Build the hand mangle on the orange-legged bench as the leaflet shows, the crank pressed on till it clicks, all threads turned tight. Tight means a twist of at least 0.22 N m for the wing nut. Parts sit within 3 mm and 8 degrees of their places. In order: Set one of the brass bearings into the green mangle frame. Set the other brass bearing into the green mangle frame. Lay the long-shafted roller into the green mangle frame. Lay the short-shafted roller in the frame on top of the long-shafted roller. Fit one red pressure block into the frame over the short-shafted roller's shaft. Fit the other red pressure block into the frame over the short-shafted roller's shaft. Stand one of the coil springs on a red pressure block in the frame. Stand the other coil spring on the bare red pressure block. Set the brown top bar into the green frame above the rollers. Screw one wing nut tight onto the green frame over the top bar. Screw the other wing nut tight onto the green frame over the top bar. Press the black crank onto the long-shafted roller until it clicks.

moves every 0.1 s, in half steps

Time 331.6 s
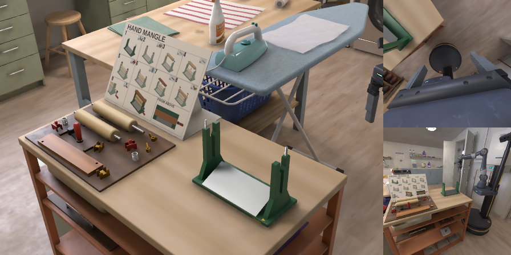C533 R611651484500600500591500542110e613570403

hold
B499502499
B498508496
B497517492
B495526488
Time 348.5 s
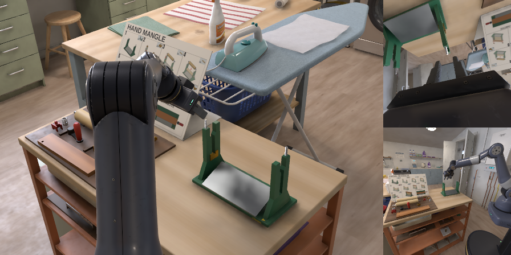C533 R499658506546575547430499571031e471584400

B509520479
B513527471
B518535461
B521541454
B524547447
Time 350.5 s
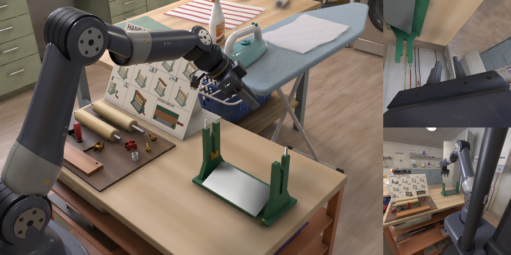C533 R536658516566575500500500600031e442584459

B506512486
hold
hold
hold
hold
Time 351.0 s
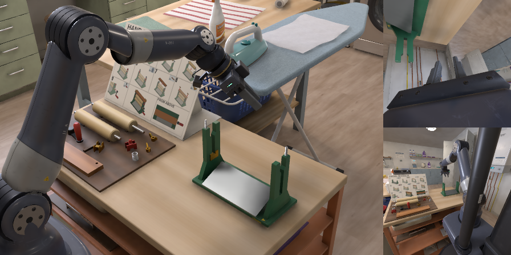C533 R538658515566575499502500600031e442584461

R480504504500494498500
R460510508500488498504
R438516514500482496500
R422522520500476496500
R406528524500472496500
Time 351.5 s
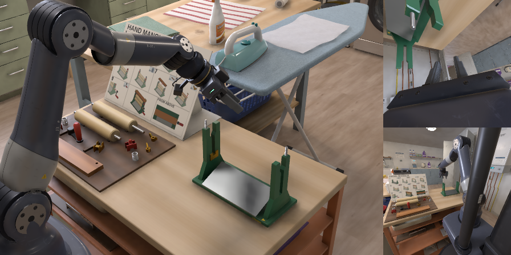C533 R523663519567573510486500599035e435580458

R400530527502470494500
R398532527502468494500
R398532525502468496500
R398532527502468496500
R398532527502468496500
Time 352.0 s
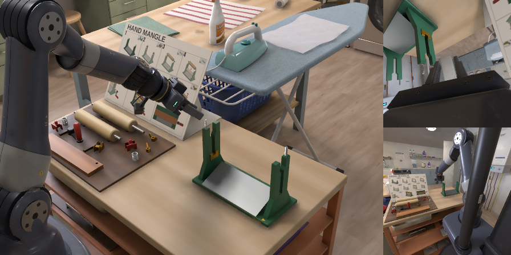C533 R495671527565569530458500591035e424576455

R398532527502468496500
R398532527504468496500
R396532527504468496500
R396532527504468496500
R398532527504468496500
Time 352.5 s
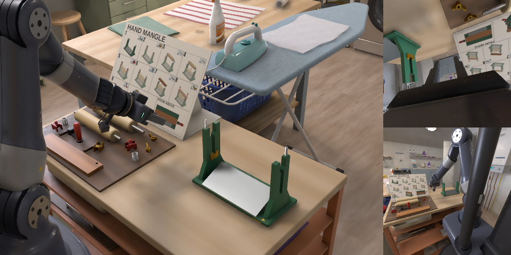C533 R467680535556565551433500574035e417575457

R398532527504466496500
R396532529506466498500
R396532529506468498500
R396532529506468498500
R398532527506468498500
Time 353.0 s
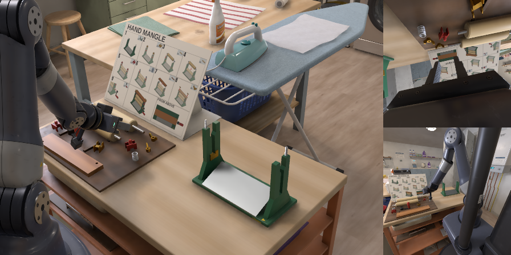C533 R438690543540561568414500551035e411578465

R406528526506470498500
R418526524504472498500
R432526520504476498500
R446524514504482500500
R466522508502488500500
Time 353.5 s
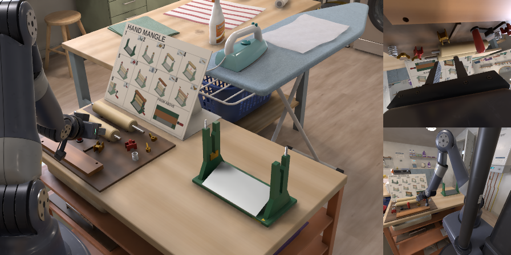C533 R419697548526558577405500532035e405583474

R486520504502494500500
R496512500
R500504498
hold
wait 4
R504500498
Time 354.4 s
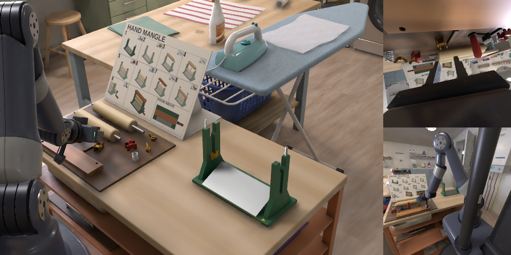C533 R418699549524558578405500530035e404585478

hold
hold
hold
R502516500
R504536500
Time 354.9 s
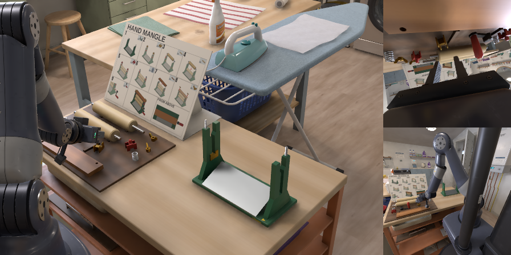C533 R419701549524557578405500530035e405586479

R504548500
R502546500
R502536500
R500524498
R500512496
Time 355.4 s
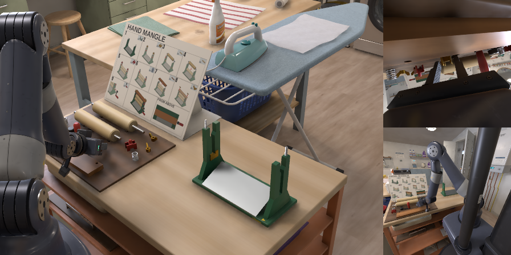C533 R419711550524557578405500530035e405595489

R500506496500500500466
hold
hold
hold
hold
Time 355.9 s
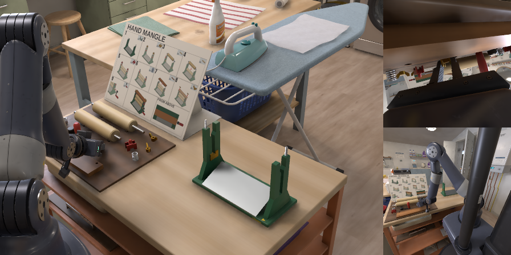C533 R419712550524556579405500530021e405595490

hold
R502482498
R506460496
R522436486498504498500
R544428472498508496500
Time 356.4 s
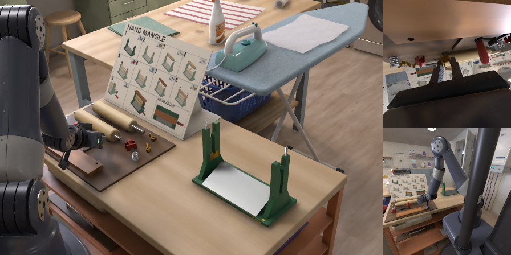C533 R422702548526558577405501532021e406588482

R568436458496512496500
R584446450494516496500
R592456446492520496500
R594460444490520496500
R594462444490520498500
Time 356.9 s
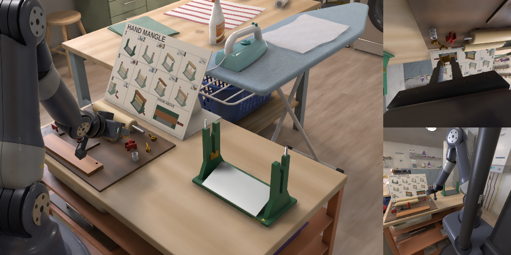C533 R445689534539562568411507545021e413577462

R594462442492520500500
R594462442492520502500
R596462443492518502500
R594462444494516502500
R590464446496516504500
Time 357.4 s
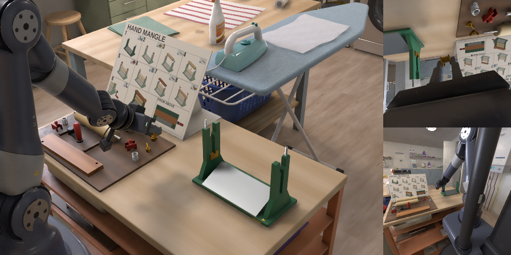C533 R470679519548567557419508559021e417571445

R570474458498512504500
R550482470500508502500
R538486476500506500500
R536486478500506500500
R536488478500506502500
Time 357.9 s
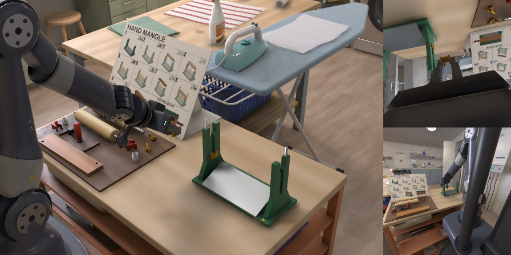C533 R483674512550568553424506564021e417570439

R528490484
R512494492
hold
hold
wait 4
R498500500
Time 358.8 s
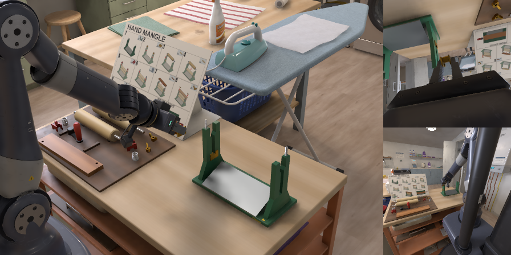C533 R485673510550568553424506565021e418570438

hold
hold
hold
R516494490502502504500
R536490478504504510500
R556486466506506514500
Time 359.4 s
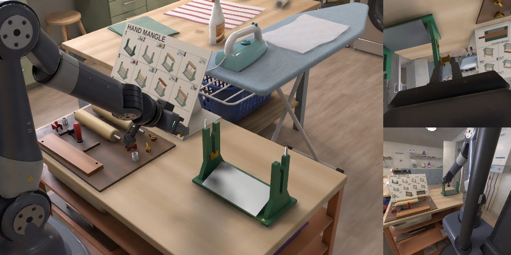C533 R488672509549569553425502566021e418570438

R568484458506506514500
R580480452506504512500
R586478448508502508500
R588476446508502504500
R588476446508500498500
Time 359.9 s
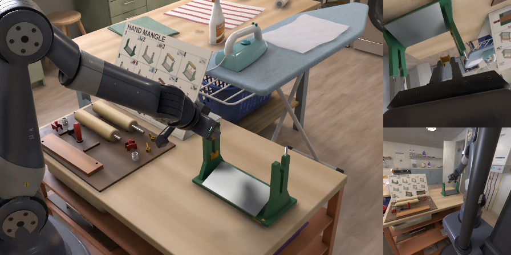C533 R510667496543570556427490568021e426571435

R590476446508500492500
R590476446508500486500
R590476446506500484500
R588476446504502482500
R580480450502504484500
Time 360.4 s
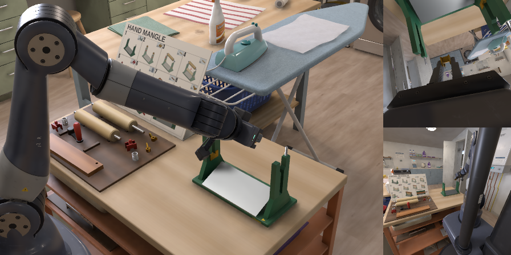C533 R534661482551561561426495567021e438575432

R570482458500506486500
R558488466500506490500
R546496472500506494500
R528508482
R514514490500502498500
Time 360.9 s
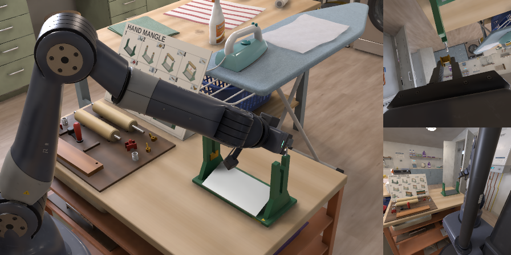C533 R549659474558557558429500570021e446578430

R504510496
hold
hold
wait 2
R496502504502500500500
R492506508
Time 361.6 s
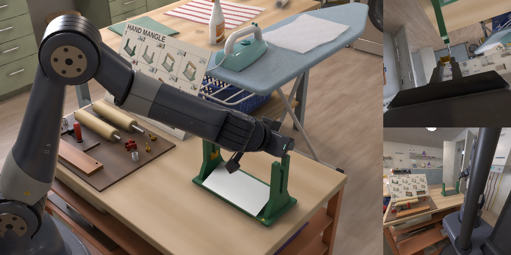C533 R549661473558556558429500571021e447579430

R490506510
R490508508502500500500
R494520504
R498536500
R498552500
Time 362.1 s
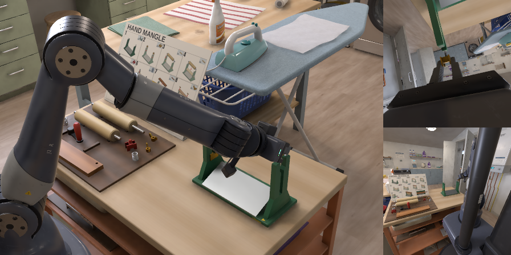C533 R548666475558556559429499570021e449580431

R498562500
R500564500
R500564498
R498566498
R498566500
